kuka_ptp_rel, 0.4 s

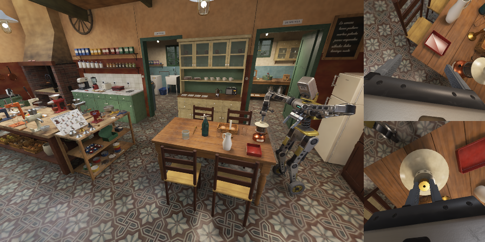R joints 110 14 -112 78 -67 78 91, 496 -49 287, 0 0 -100, 55 84 0, 25. L joints -15 119 26 118 97 -59 43, 457 320 398, 53 0 -85, -1 -100 0, 110. Torso joints 459. Base. Camera 1535 1621 1084, -2 -91 -41, -100 4 -3

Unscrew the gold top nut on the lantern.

R: PTP_REL {A1 -2.29, A2 0.80, A3 3.63, A4 -0.09, A5 -3.04, A6 2.27, A7 -47.15}
R: GRIP(15.4)
L: PTP_REL {A1 0.00, A2 0.03, A3 0.03, A4 -0.05, A5 0.07, A6 -0.03, A7 -0.05}
